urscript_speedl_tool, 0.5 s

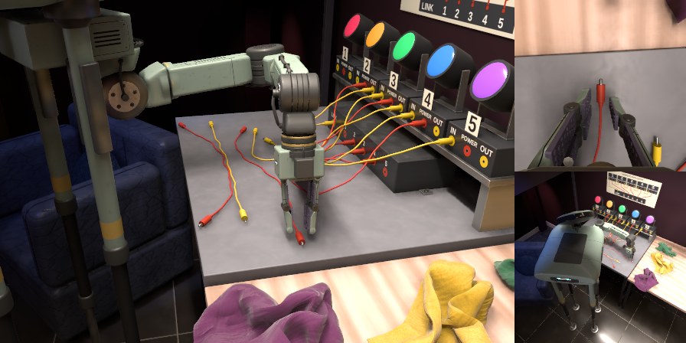R 79 481 765, 3 98 -17, -99 0 -16, 26. Base. Camera 516, 0 44 90, 100 0 0

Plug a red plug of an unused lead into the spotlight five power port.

speedl(in_tool([-0.003, 0.000, 0.020, -0.01, 0.01, 0.00]), a=5)
rq_move(255)
set_base([0.000, 0.000, 0.000])
